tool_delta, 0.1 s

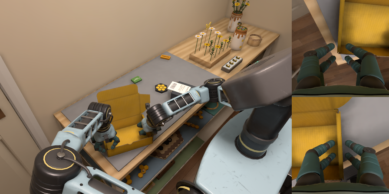R 11 791 614, -16 90 40, 95 3 30, 23, tips 19 -20 131, 19 19 131, -19 20 131, -19 -20 131. L -166 751 498, -2 100 6, 91 -1 41, 25, tips 18 20 131, 19 -21 131, -19 -20 131, -19 20 131. Base. Camera 846, 0 69 73, 100 0 0

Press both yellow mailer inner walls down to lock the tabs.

R504500496501510504491t500502499i500496499m500497499r500503499 L519498498498519498494t500496499i500506499m500507498r500493498
